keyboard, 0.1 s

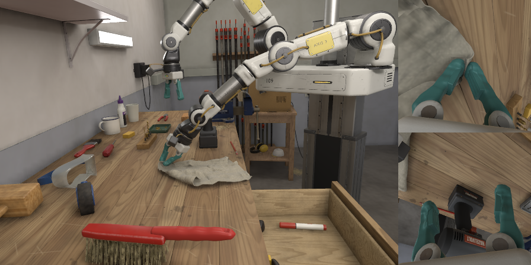R -103 139 1088, 0 100 0, -66 0 75, 72. L -132 336 919, -63 78 0, -65 -53 54, 2. Camera 1238, -1 25 97, 100 5 0

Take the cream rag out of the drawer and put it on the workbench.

-
